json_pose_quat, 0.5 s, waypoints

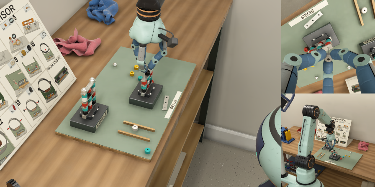R 412 29 143, 0 0 -100, 85 53 0, 9, tips 0 -12 146, 10 7 146, -12 6 146. Base. Camera 112 955 815, 25 -74 -62, -94 -35 4
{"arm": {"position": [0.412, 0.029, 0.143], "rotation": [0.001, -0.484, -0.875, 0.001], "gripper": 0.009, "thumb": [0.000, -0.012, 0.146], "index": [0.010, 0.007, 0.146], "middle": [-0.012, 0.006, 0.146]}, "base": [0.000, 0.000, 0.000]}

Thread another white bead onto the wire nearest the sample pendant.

{"arm": {"position": [0.412, 0.029, 0.154], "rotation": [0.004, -0.478, -0.878, 0.005], "gripper": 0.000, "thumb": [0.000, -0.005, 0.142], "index": [0.001, 0.002, 0.141], "middle": [0.000, 0.001, 0.140]}}
